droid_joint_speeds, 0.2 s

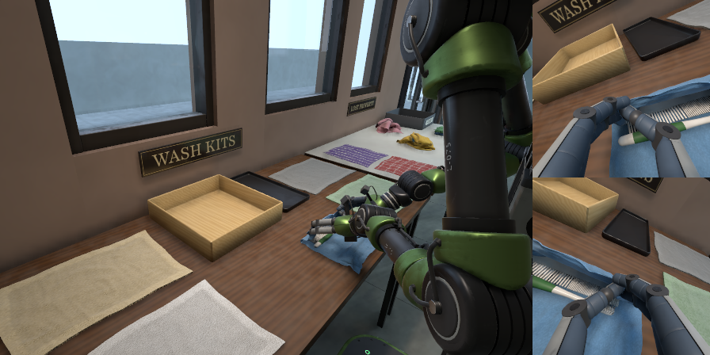R joints -47 -44 123 -1 -27 90, 328 -87 52, 89 0 -46, 22 -88 42, 0, tips 0 -5 144, 12 -3 145, -12 4 146. L joints -51 -40 121 -9 -30 100, 341 69 51, 89 2 -46, -20 -89 -42, 0, tips 0 5 144, 12 3 145, -12 -5 146. Torso joints 643. Base. Camera -16 749 546, 58 -71 -41, -76 -64 4

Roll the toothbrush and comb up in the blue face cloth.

[-0.53, -0.03, -0.16, -1.41, 0.18, 1.51, 1.00, 0.000, 0.000, 0.000, 0.000, 0.000, 0.000, 0.000, 0.000, 0.000, -0.40, -0.04, -0.18, -1.09, 0.20, 1.12, 1.00, 0.000, 0.000, 0.000, 0.000, 0.000, 0.000, 0.000, 0.000, 0.000, 0.000, 0.000, 0.000, 0.00]
